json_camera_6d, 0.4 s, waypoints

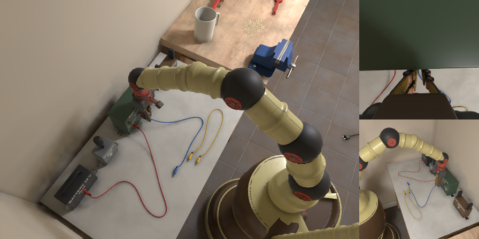R -148 -18 1167, 0 47 88, 49 -77 41, 10. Base. Camera 1087, 1 -46 -89
{"arm": {"position": [-0.148, -0.018, 1.167], "rotation": [-0.869, -0.438, 0.231, 0.495, -0.765, 0.411], "gripper": 0.010}, "base": [0.000, 0.000, 0.000]}

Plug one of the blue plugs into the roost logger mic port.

{"arm": {"position": [-0.155, -0.023, 1.168], "rotation": [-0.869, -0.440, 0.226, 0.494, -0.766, 0.411], "gripper": 0.005}, "base": [0.000, 0.000, 0.000]}
